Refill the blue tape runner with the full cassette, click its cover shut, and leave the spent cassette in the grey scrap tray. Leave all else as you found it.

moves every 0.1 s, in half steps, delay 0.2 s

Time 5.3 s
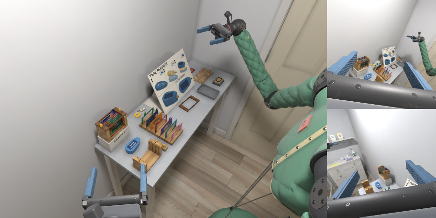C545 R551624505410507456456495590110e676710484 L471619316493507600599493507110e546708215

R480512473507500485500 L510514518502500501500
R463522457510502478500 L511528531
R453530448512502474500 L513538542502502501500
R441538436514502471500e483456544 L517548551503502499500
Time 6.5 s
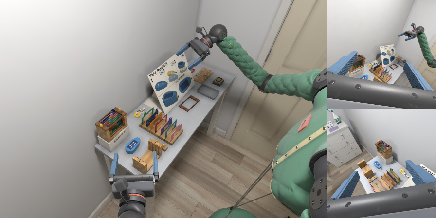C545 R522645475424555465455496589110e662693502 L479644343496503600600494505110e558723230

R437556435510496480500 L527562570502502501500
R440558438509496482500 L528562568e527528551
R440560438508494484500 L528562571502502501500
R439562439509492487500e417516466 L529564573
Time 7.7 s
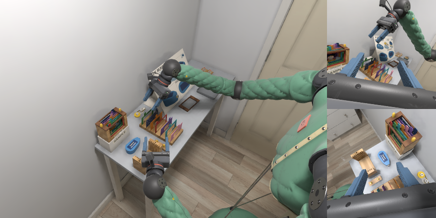C545 R482688438452581467440498580068e617698488 L495686390501500600600497499080e580739258

R451584459500484500500e462520456 L533558571
R451586461500484500500e462516459 L532556568501502503500
R453588465499484502500e465516458 L530554567501502503500
R459588468499482502500e467514459 L529552562499504502500
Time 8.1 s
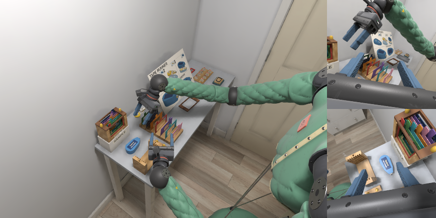C545 R470705429457582462432499573068e609703480 L502700406503500600600498497080e585742267

R465588473500482500500e466510464 L526546555
R474582478501484498500e466506468 L524538544499504502500
R481570485502486497500e470502473 L518528531
R491554492506488494500e471496482 L511518519502502501500
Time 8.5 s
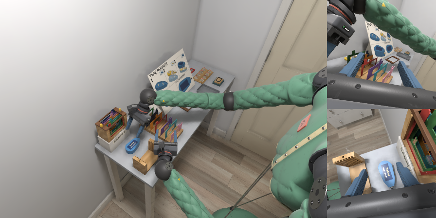C545 R461725422463582456423499563068e602706472 L508711419505500600600499495080e589743275

R498540496508490495500e475494486 L506510509502502501500
R501520498507496497500 L503502502
hold
R501498498500500500500
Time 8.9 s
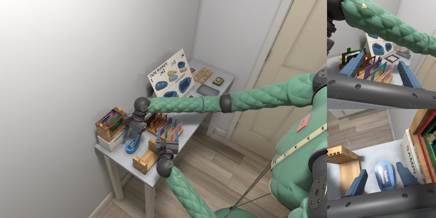C545 R458738420470584455417500556068e598706468 L510716425507500600600500493080e590744279

hold
hold
hold
hold
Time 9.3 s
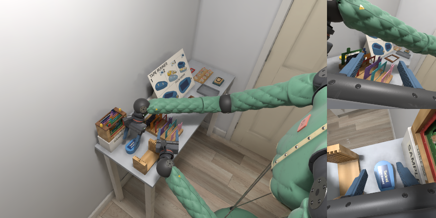C545 R458739420470585456417500556068e598706468 L510716425507500600600500493080e590743279

R503494499 L502496497
R504492498
L504496498
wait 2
R501498498
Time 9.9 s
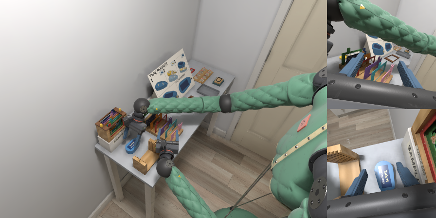C545 R458739420470585456417500556068e598706468 L510716424507500600600500493080e590743278

R501510498
R500530500
R500548500501500498500
R501556498
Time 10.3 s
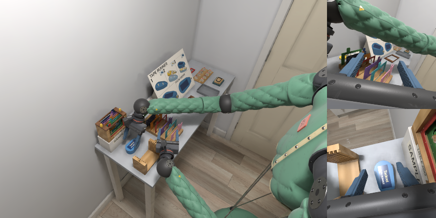C545 R458741420470585456417500556068e598706468 L510716424507500600600500493080e590743278

R501554498
R503540499
R503522499 L501496498
hold
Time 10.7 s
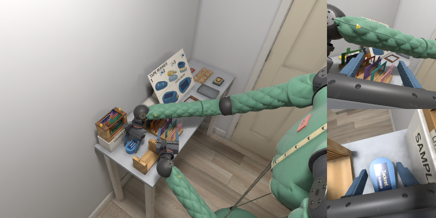C545 R458752420471585456417501555068e598708465 L510716424507500600600500493080e590743278

hold
R500496500500500500460
R500498500500500500460
R501496498502500501460
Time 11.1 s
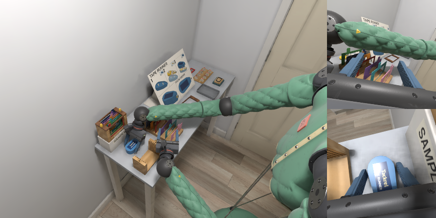C545 R458755420471585456417500556068e599708465 L510716424507500600600500493080e590743278

R503496499502500501460
R503494499500500500490
R503480499500498500490e490500493
R504462498500496500490
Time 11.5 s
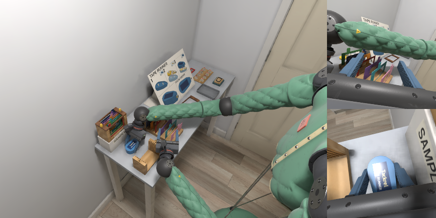C545 R458755420471585457417500556056e599708465 L510716424507500600600500493080e590743278

R516444498500490500500
R526428500500486500500
R538414503500484500500
R546402503500482500500
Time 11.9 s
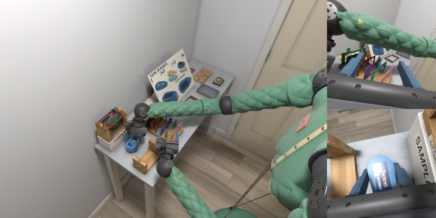C545 R460746420473585456414500551056e599707467 L510716424507500600600500493080e590744278

R554400504498482499500e510478535
R558400502498482499500e513480532
R563402502498482499500
R565406502500482500500
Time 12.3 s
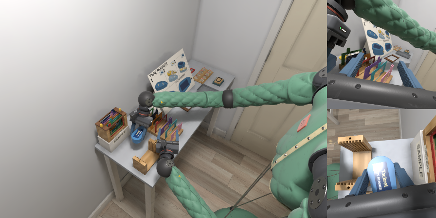C545 R470727421478585452409500541056e602703475 L510716424507500600600500493080e590744278

R570412502500482500500
R577416502499480497500
R588430500499478497500e530484531
R595450497498476499500e539492528
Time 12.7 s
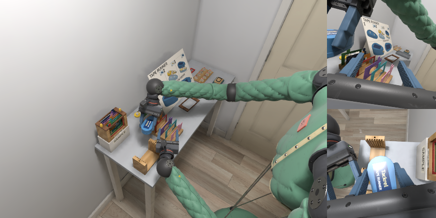C545 R484708422484585450404499529056e607698484 L510716424507500600600500493080e590744278

R591478495498478499500e544498524
R580500494498482499500e543502518
R561512494501486498500e537506509
R544516495501488498500
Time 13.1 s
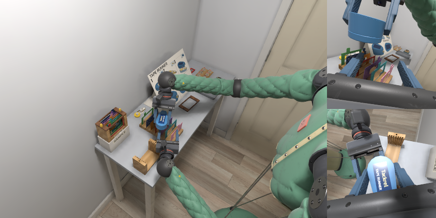C545 R502700422493585448401500514056e616695491 L510716425507500600600500493080e590744278

R522510492
R508502495
hold
hold
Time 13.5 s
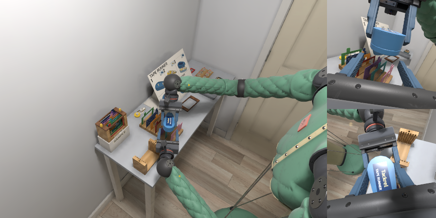C545 R510703421497585448400500507056e623696493 L510716425507500600600500493080e590744278

hold
R501512498494498501500
R501528498490498501500
R501534498492500502500
R501528498
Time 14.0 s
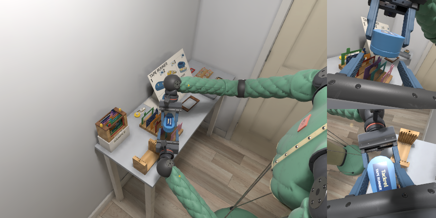C545 R510705421497584446400500506056e624697492 L510716425507500600600500493080e590744279

R500514496
R500504496
hold
L501498498500500500460
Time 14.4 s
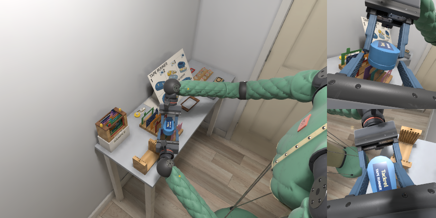C545 R510711421496582443400500506056e627699491 L510716425507500600600500493080e590744278

L501498498500500500460
L501496498500500500460
L502496497500500500460
L502496497500500500490
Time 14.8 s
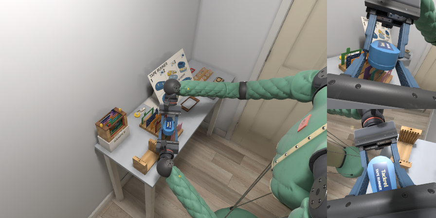C545 R510711421496582443400500506056e627699491 L510716425507500600600500493056e589744279

L502498497502500501490
L502498497502500501490
hold
hold
hold
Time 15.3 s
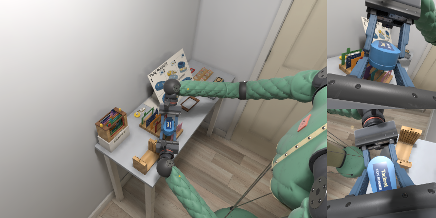C545 R510711421496582444400500506056e627699491 L510716425507500600600500493056e590744279

hold
R501492498
R501486498
R499478497
R499476497
R502472497
R501466498
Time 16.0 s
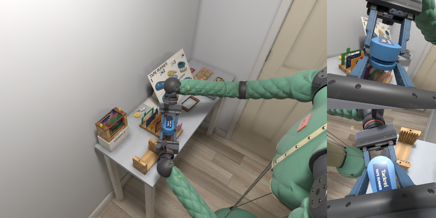C545 R510708421496582444400500506056e626699492 L510716425507500600600500493056e590744278

R502454501500504500500
R505446508501510498500
R513446528501516498500e511486516
R523452548500522500500e535486523
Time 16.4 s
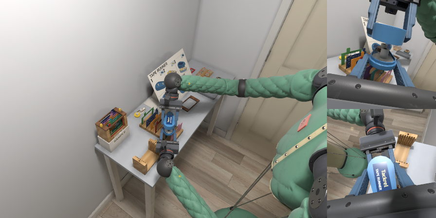C545 R510699422494583444400500510056e625696494 L510716425507500600600500493056e590744278

R534472572500528500500e564486530 L501496498
R542496586503532499500e585486534
R543520592503536499500e597490527
R541536588503536499500
